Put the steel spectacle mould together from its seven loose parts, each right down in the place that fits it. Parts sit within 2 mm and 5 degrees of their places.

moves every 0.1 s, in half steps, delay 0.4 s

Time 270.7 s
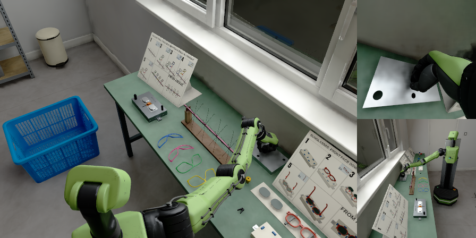C544 R590776484500600500598500518023t515526624i524564625m506564625r490540566e535727411

Rm500495498r500500497
Rt502516495i499492497m500493497
R500486500t502519494i498491497r500501497e502492499
R500472500t502520494m500492497e502478499
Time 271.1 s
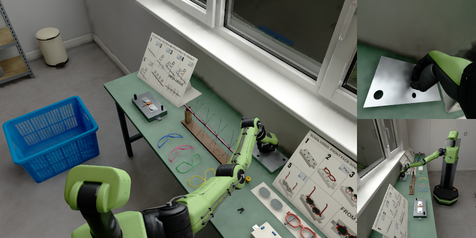C544 R590776484500600500598500518020t515528624i524563625m506563625r490540561e535727411

R500454500t502519494r500501498e502464499
R498434497i499490497r500501499e504454499
R498422497e504450499
R498430497m500491496r500501499e504452499
R498442497e502456499
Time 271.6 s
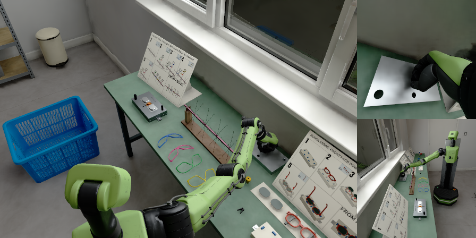C544 R590776484500600499598501518019t515529624i523563625m506563625r490541557e535726411

R498448497e500456500
R499444498e502454499
R498444497e502456499
R498446497e502458499
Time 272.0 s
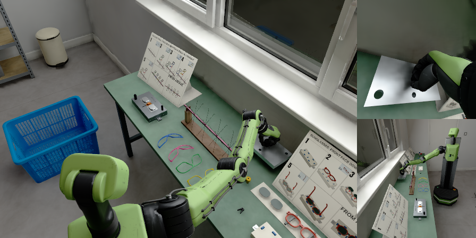C544 R590764484500600500598500517019t515529624i524563625m506563625r490542556e536717411

R498452497e500458500
R498464497e500462500
R498478497
hold
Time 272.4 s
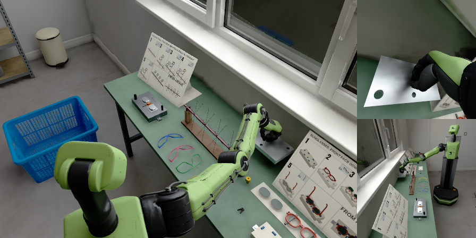C544 R590755484500600500598500517019t515529624i524563625m506563625r490543556e536708411

hold
hold
hold
R492454499500502500500
